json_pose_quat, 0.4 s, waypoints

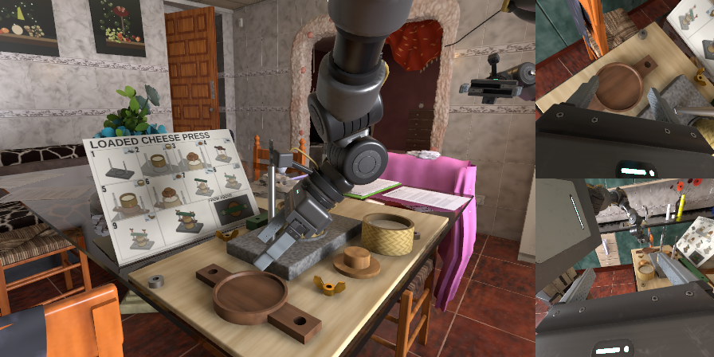R 360 -97 371, -35 93 -10, 93 36 10, 110. L 294 634 109, 36 58 -74, 86 -51 1, 86. Base. Camera -129 855 337, 86 -46 -23, -48 -88 -1
{"right": {"position": [0.360, -0.097, 0.371], "rotation": [0.531, -0.392, -0.630, -0.409], "gripper": 0.110}, "left": {"position": [0.294, 0.634, 0.109], "rotation": [0.174, -0.809, -0.462, -0.319], "gripper": 0.086}, "base": [0.000, 0.000, 0.000]}

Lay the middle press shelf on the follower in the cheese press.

{"right": {"position": [0.359, -0.098, 0.371], "rotation": [0.531, -0.391, -0.631, -0.409]}, "left": {"position": [0.292, 0.635, 0.091], "rotation": [0.188, -0.796, -0.489, -0.304]}, "base": [0.000, 0.000, -0.001]}
